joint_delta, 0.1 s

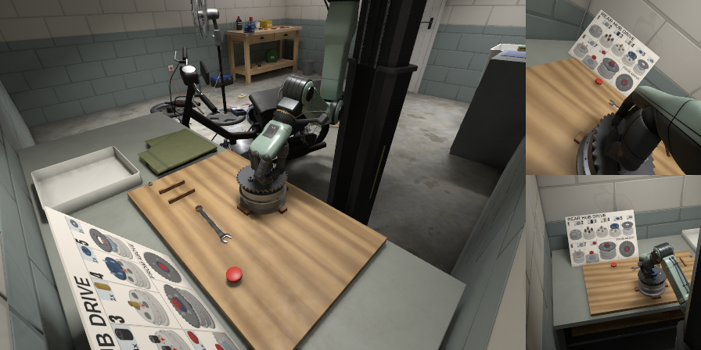R joints -38 -4 128 -7 -83 11, 445 274 112, 6 5 -100, 90 43 8, 0, tips 22 42 128, 24 69 130, 8 54 76, -13 52 67. Torso joints 668. Base. Camera 668 815 534, -29 -77 -56, -93 36 -2

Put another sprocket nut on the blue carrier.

R467503495430486589499t502508496i502491496m500499501r500500500 B500500500
